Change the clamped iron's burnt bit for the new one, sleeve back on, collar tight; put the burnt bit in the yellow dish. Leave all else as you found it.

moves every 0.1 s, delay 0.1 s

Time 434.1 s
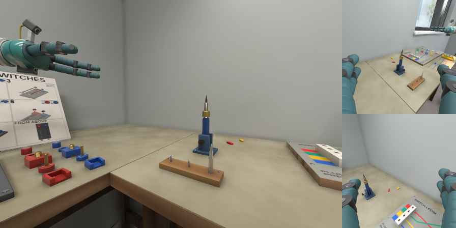C504 R600460291473507596596501527126t500425646i512574647m488574647e625518195 L444470334597506523523495403126t500575645i512426647m488426647e375511262

hold
Le495494496
Le487483491
Le483476488
L499501500e483474487
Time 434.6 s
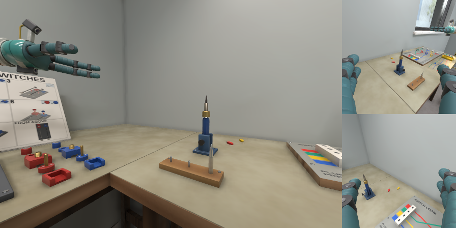C504 R600460291473507596596501527126t500425646i512574647m488574647e625518195 L444470334597506523523495403126t500575645i512426647m488426647e372508261

Le485472489
Le488475491
hold
hold
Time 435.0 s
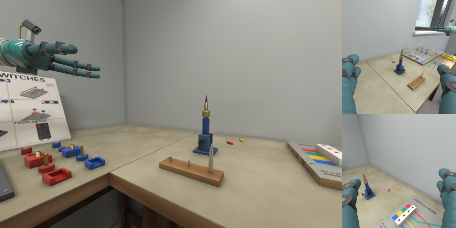C504 R600460291473507596596501527126t500425646i512574647m488574647e625518195 L444470334597506523523495403126t500575645i512426647m488426647e366496256

hold
B500501496
B500504484
B500507468
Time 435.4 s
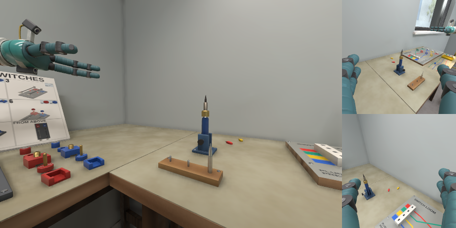C504 R601460291473507596596501527126t500425646i512574647m488574647e625518195 L445470335597506522522495403126t500575645i512426647m488426647e365496256

B500511453
B501514441
B501515434
B501516430
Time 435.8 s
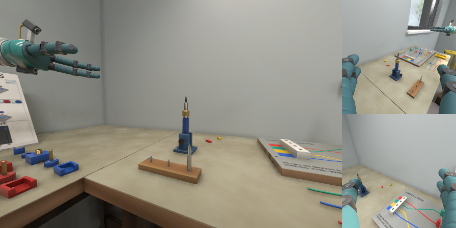C503 R602460288474507596597501526126t500425646i512574647m488574647e627519194 L447470334598506521521495402126t500575645i512426647m488426647e366496254

B501516428
B501516432
B501514439
B501511451
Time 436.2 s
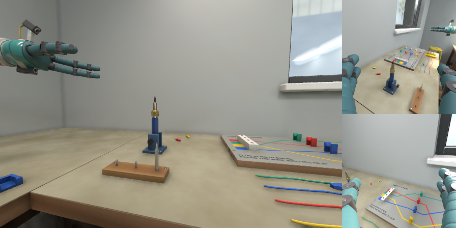C503 R601461290474507596597501526126t500425646i512574647m488574647e626519196 L446471336598506521521495402126t500575645i512426647m488426647e365496256

B500508464
B500505480
hold
hold
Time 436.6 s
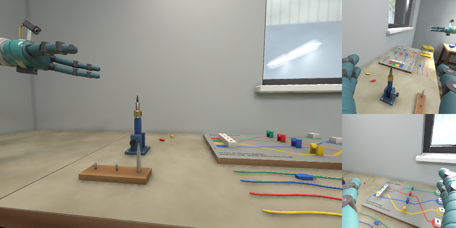C503 R600460291472507596596501528126t500425646i512574647m488574647e626519195 L444470333597506523523495403126t500575645i512426647m488426647e365496254

hold
L500500500
hold
hold
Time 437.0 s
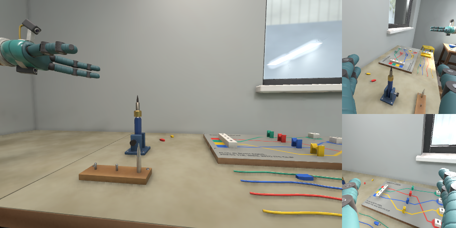C503 R600461291472507596596501528126t500425646i512574647m488574647e626519195 L444471333597506523524495403126t500575645i512426647m488426647e365496254

hold
R498501504499499502500t500503500i500497500m500497500 L502500501498500502500t500497500i500504500m500504500
R495503508499497504500t500512500i500489500m500489500 L503500501496500503500t500488500i500512500m500512500
R492505513498495505500i500488500m500488500 L505500502494499505500t500488500i500512500m500512500
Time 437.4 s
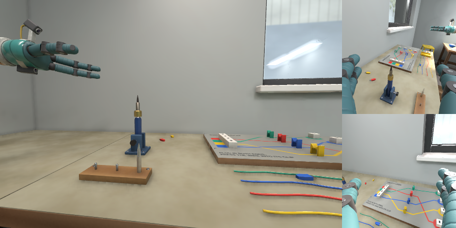C503 R599461292471507595596503529126t500427646i512571647m488571647e626519195 L444471333597508523524494403126t500573646i512429647m488429647e365495254

R488507517497493507500t500510499i500489499m500489499 L507501503492499508500t500490500i500511500m500511500
R484507521496491508500t500507499i500490499m500490499 L509501503490499510500t500493500i500511500m500511500
R481507524495490509500t500506500i500489500m500489500 L510501504489498510500t500494500i500511500m500511500
R477507525494490508500t500506500i500488500m500488500 L510500504489497510500t500495500i500511500m500511500
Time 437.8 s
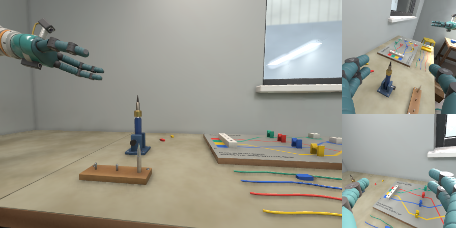C503 R593464300459508591591514540098t500441645i512556646m488556646e627518200 L448471334595523522526484405098t500559646i512445647m488445647e364485256

R474506524494490507500t500506500i500487500m500487500 L510500504489497511500t500494500i500511500m500511500
R472506523494489507500t500508500i500488500m500488500 L510501504488497511500t500493500i500511500m500511500
R471506523494489506500t500508500i500488500m500488500 L510501504489496511500t500491500i500511500m500511500
R469505522493489504500t500509500i500488500m500488500 L510501504489496511500t500491500i500511500m500511500
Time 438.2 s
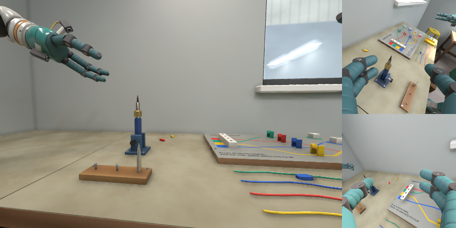C503 R581467310444510582581528551075t500449646i512541647m488541647e630514211 L452472336589541521534473410077t500552646i512458647m488458647e365471260

R468504520493490503500t500509500i500488500m500488500 L511501504489496511500t500491500i500505500m500505500
R466504518493490503500t500509500i500488500m500488500 L511501504490495511500t500491500i500504500m500504500
R465504517493489502500t500511500i500488500m500488500 L511500504490495512500t500491500
R465503515493490500500t500512500i500495500m500495500 L512500504490494512500t500498499i500504499m500504499
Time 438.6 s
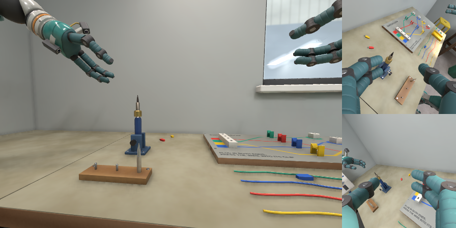C503 R567469319431516571571538560050t500460646i512527647m488527647e632507223 L456473338579558519545466417058t500541646i512465647m488465647e370467268

R464503514493490499500t500512500i500495500m500495500 L512501504490494511500t500487497i500512497m500512497
R463504513493490499500t500512500i500496500m500496500 L511501504491494511500t500496499i500503499m500503499
R463504512493491498500t500503499i500497499m500497499 L511500504491493512500t500486498i500507499m500507499
R464505509493491497500t500513496i500488497m500488497 L511500504492493512500t500503501i500494501m500494501
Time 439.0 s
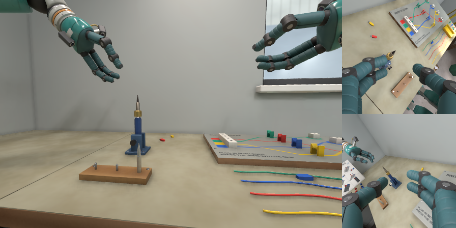C503 R550470325422523558562544566029t500474646i512520647m488520647e631501239 L461474339566573516558463427042t500532644i512472645m488472645e377465279

R464505508493491496500t500504500i500499500m500499500 L512501504492493512500t500504501
R464505507493492494500t500512497i500493498m500493498 L512501504492492512500i500494501m500494501
R465505506493493493500t500499502i500505502m500505502 L511501504492492512500
R467506505494494493500i500504501m500504501 L511502504493492511500
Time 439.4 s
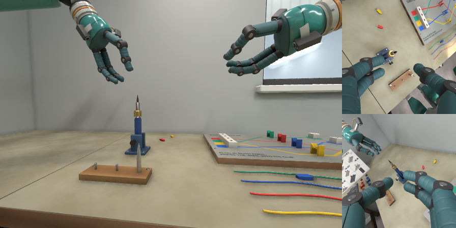C503 R535473328417535545556546568013t500484643i512514645m488514645e626495254 L466474341550586512572466439049t500534645i512468646m488468646e387462289

R469507504494494493500 L512502504494492511500
R471508503494495492500 L512502504494492512500
R472508503494495491500 L511503504494492513500
R474508503495496490500 L510504504494491512500
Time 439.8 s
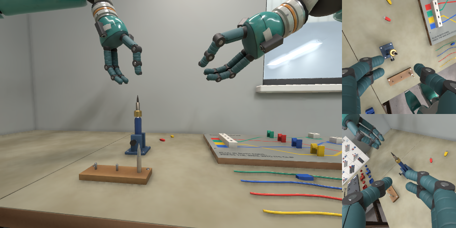C503 R521476329419548534556546569022t500480646i512519646m488519646e617490268 L470476343533594508584474452049t500534645i512467646m488467646e398458297

R476508503495497489500 L510505504495491512500e526487511
R479509503495498489500 L508507503496491512500e522485508
R482509502496499489500 L506509502496491512500e520485506
R485509502497500489500e490491510 L503510501496492511500e517486503
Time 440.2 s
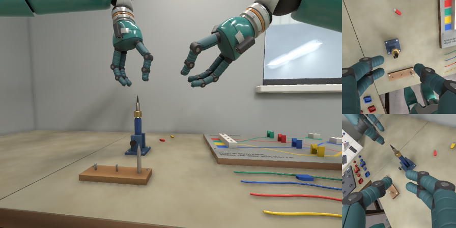C503 R511481330426562526560543568022t500480646i512519646m488519646e608484278 L474479344515599504593487465049t500534645i512467646m488467646e409452301

R488506503498500490500e483489514 L502507501497493510500e515485501
R492507503498500492500e486493511 L501507500498495508500e511490501
R495503502499500495500 L500504500499497505500e507492500
hold
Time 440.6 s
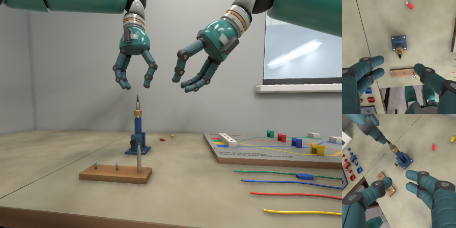C503 R507483331435572524565537567022t500480646i512519646m488519646e601479284 L474482344501600500597499474049t500534645i512467646m488467646e415447303

L500501500500499501500
hold
hold
L501501500500509500500e501495499
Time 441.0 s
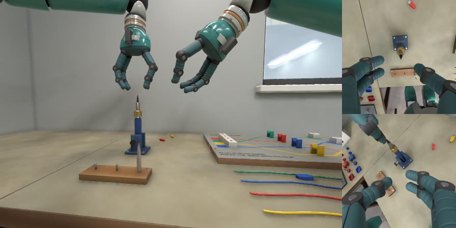C503 R507484331436573524565536567022t500480646i512519646m488519646e600479284 L474482344500600500597500476049t500534645i512467646m488467646e416446302

L502502501500519500500
L503502501500532499500e500498499
L502504501499543500500
L501505501499548500500
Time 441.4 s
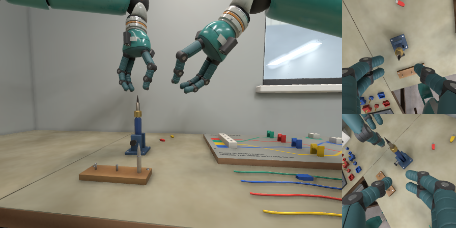C503 R507484331436573524565536567022t500480646i512519646m488519646e600479284 L475483344500600500582500443049t500534645i512467646m488467646e416445302

L502506500499549500500
L501508500500549500500
L500509500500549500500
L499509500499549499500
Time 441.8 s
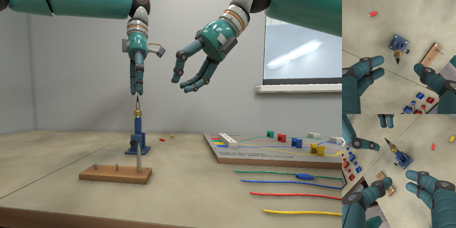C503 R507484331436573524565536567022t500480646i512519646m488519646e600479284 L476486345500600500524500403049t500534645i512467646m488467646e417448303

L499510500499550499500
L499510500500549500500e497506501
L499510500500547500500e499504501
L499507500500537500500
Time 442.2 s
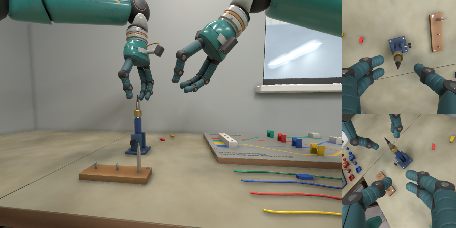C503 R507484331436573524565536567022t500480646i512519646m488519646e600479284 L475490345500600500453500412049t500534645i512467646m488467646e416451304

L500505500500525500500
L500503500500513500500
hold
hold
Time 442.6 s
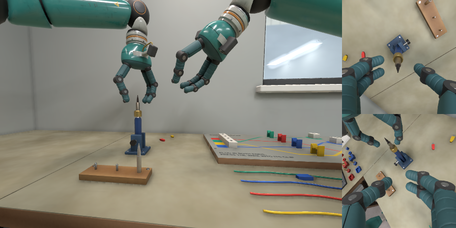C503 R507484331436573524565536567022t500480646i512519646m488519646e600479284 L475492345500600500428500431049t500534645i512467646m488467646e415453304

L500503501t500496500i500504500m500504500
L500508502t500488500i500512500m500512500
L500514501t500488500
L500516500t500488500i500512500m500512500
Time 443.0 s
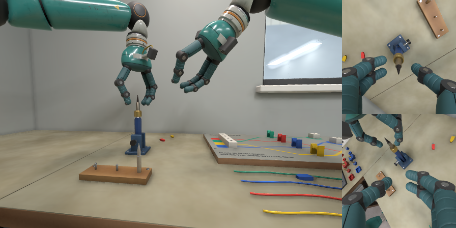C503 R507484331436573524565536567022t500480646i512519646m488519646e600479284 L475494345500600500428500431036t500527645i512474646m488474646e415454304

L500516500t500495500i500505500m500505500
L500514500t500496499i500503499m500503499
L500511500t500497500i500503500m500503500
L500507500t500496500i500504500m500504500
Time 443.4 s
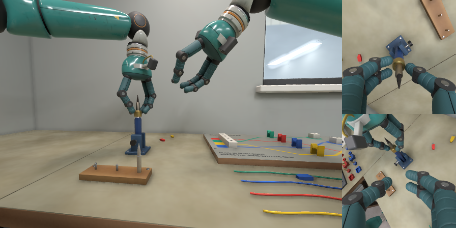C503 R507484331436573524565536567022t500480646i512519646m488519646e600479284 L475501345500600500428500431020t500519645i512482646m488482646e414457305

L500504500t500501501
Lt500499500i500499500m500499500
Lt500495498i500502499m500502499
Lt500490496i500505498m500505498
Lt500489496i500506498m500506498
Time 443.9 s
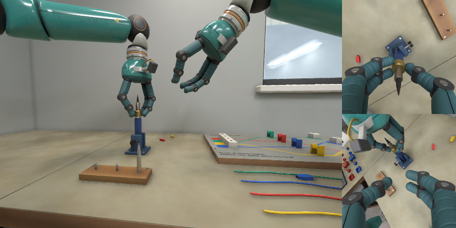C503 R507484331436573524565536567022t500480646i512519646m488519646e600479284 L475502345500600500428500431015t500517645i512485646m488485646e413458305

Li500507498m500506498
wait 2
Lt500482492i500513495m500511496
L500499501t500472484i500521490m500519491
L500499501500498500500t500469482i500523489m500522490
L500499501500495500500t500469481i500524488
L501499501500491500500
L501499500500487500500
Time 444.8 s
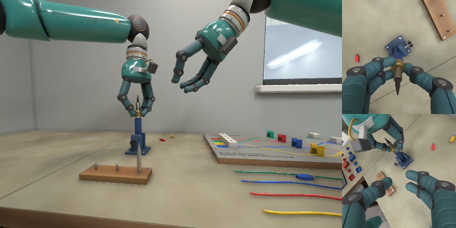C503 R507484333436573524565536566022t500480646i512519646m488519646e600479286 L475502347500600500430500429010t500514644i512486645m488489645e413458307

L501499500500483500500
L501499500500479500500
L500499500500474500500
L500499500500469500500
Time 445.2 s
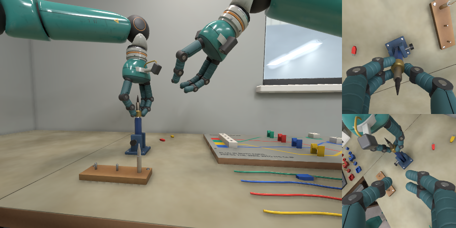C503 R507484333436573524565536566022t500480646i512519646m488519646e600479286 L475502347500600500448500414010t500514644i512487645m488489645e413458306

L500499500500467500500
L500499500501467500500e500493499
L500499500501468500500
L500499500500471500500
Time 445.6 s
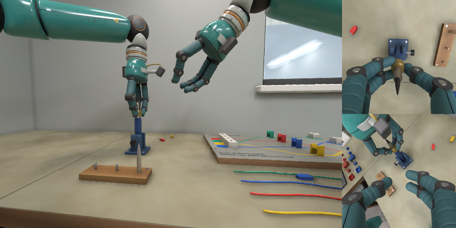C503 R507484331436573524565536567022t500480646i512519646m488519646e600479284 L475502345500600500492500400009t500514644i512486645m488489645e413457304

R500500501 L500499500500482500500
L500499500500493500500
hold
hold
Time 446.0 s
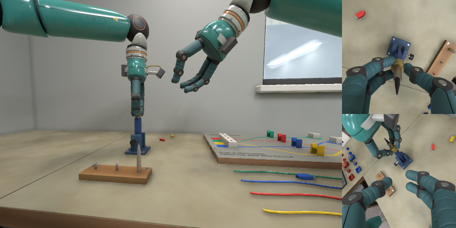C503 R507484332436573524565536567022t500480646i512519646m488519646e600479284 L475502345500600500520500402009t500514644i512486645m488489645e413456304

L500499500500488500500t500474486i500520491m500515493
L501499500500475501500t500478489i500518493m500512495
L501499500500460501500t500480491i500516494m500510496
L501499500500450500500t500482492i500514494m500509496
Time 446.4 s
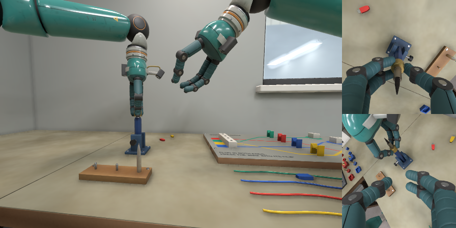C503 R507484332436573524565536567022t500480646i512519646m488519646e600479284 L475502345500600500544500410010t500514644i512486646m488489645e413455304

L501499500500445500500t500483493
L501499500501444500500t500484493i500514494m500508496
L500499500501444500500t500485494i500513495m500507497e499493498
L500499500500444500500
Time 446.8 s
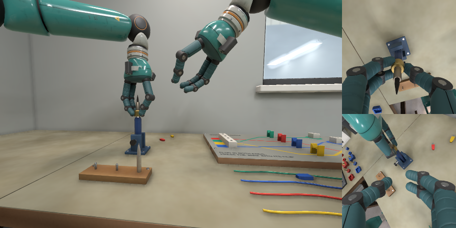C503 R507484332436573524565536567022t500480646i512519646m488519646e600479284 L476502345500600500592500460011t500515645i512486646m488488645e414455304

L500500500500444500500t500486494i500512495
L500500500500444500500m500507498
L500499500500444501500
L500499500500443501500m500506498e501493499
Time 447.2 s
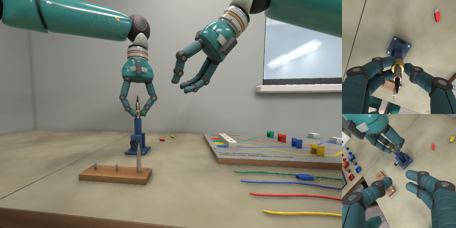C503 R507484331436573524565536567022t500480646i512519646m488519646e600479284 L476502345501600500592499540011t500515645i512486646m488488645e414453304

L500500499501444500500
L499500499501444500500
L499499499500444500500
L500499499500444501500
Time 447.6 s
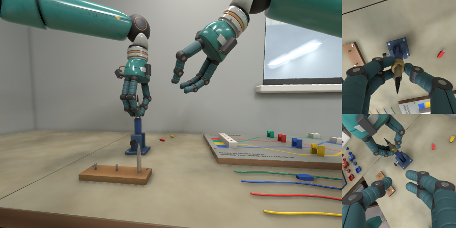C503 R507484331436573524565536567022t500480646i512519646m488519646e600479284 L476502345500600501532499595011t500515645i512486646m488488645e414450303

L500500499500443501500e502492498
L500500499500443500500
L500499499500443500500
L500499499500444500500
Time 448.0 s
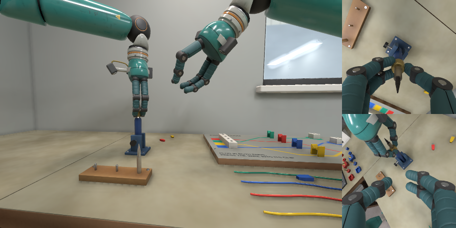C503 R507484333436573524565536566022t500480646i512519646m488519646e600479285 L476502347500600500451500587011t500515645i512486646m488488645e414448304

L500500499501444500500
L500499498501444500500
L500499499500444500500e501491497
L500500499500448500500
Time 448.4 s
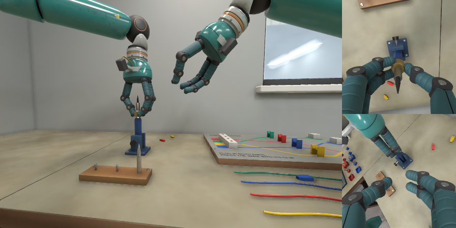C503 R507484333436573524565536566022t500480646i512519646m488519646e600479285 L475502347500600501403500523011t500515645i512486646m488488645e414446304

L501499499500466500500
L501499499500487500500
hold
hold
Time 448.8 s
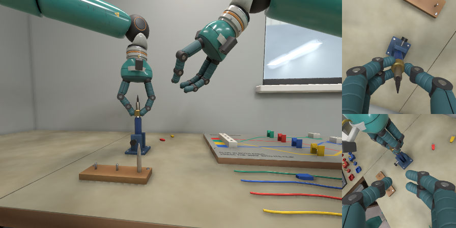C503 R507484333436573524565536566022t500480646i512519646m488519646e600479286 L475502347500600500404500473011t500515645i512486646m488488645e415444303

L501500500500502500500t500489496i500509497m500505498
L501500500500503500500t500496499i500503499m500502500
L501499500500504500500t500501500i500499500m500499500
L501500500500505500500t500502500i500498500m500498500
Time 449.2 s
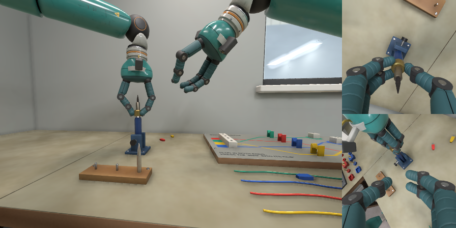C503 R507484333436573524565536566022t500480646i512519646m488519646e600479286 L475502347500600500403500475012t500516646i512486646m488488646e415444303

L501500500500511500500t500503500i500497500m500496500
L500500499500519500500t500503499i500496500m500495500
L500500500499533500500t500505499i500495500m500492500
L500501501499546500500i500495501m500493501
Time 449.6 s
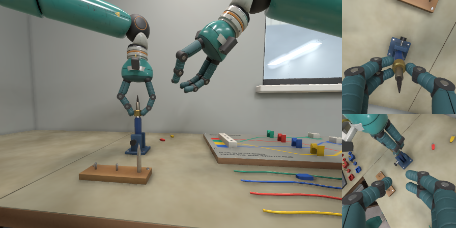C503 R507484331436573524565536567022t500480646i512519646m488519646e600479284 L476502345500600500400500491019t500520646i512483646m488485646e414444301

L501501501500553500500t500503500i500497500
L500500500500554500500i500498500
L500500499499554500500
L501500500499554500500e501502501
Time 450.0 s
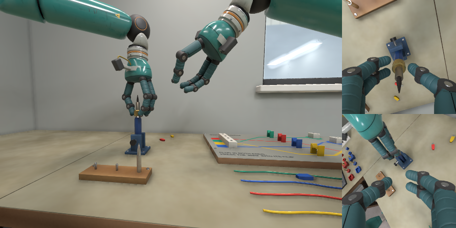C503 R507484331436573524565536567022t500480646i512519646m488519646e600479284 L476502345500600500420500560028t500524645i512478646m488478647e414447302

L501500500500554500500
L501499500500555499500
L500501499499555500500
L500500500500554500500
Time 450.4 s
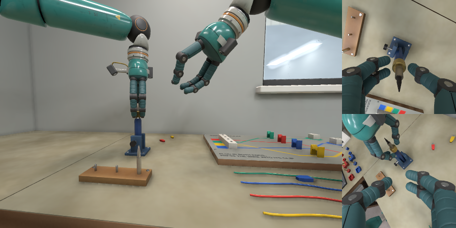C503 R507485331436573524565536566022t500480646i512519646m488519646e600479284 L476502345500600500488500599029t500524645i512478646m488478647e414450303

L500500499500555500500
L500500499499554500500
L500500499499554500500
L500500500499555500500e499502500
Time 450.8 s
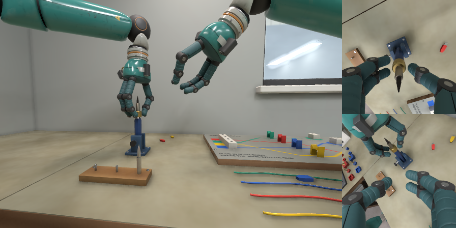C503 R507484331436573524565536567022t500480646i512519646m488519646e600479284 L476502345500600500562500578029t500524645i512478646m488478647e414452303

L500500500500554499500
L500500499500554499500
L499499499500554500500
L499500500499554500500
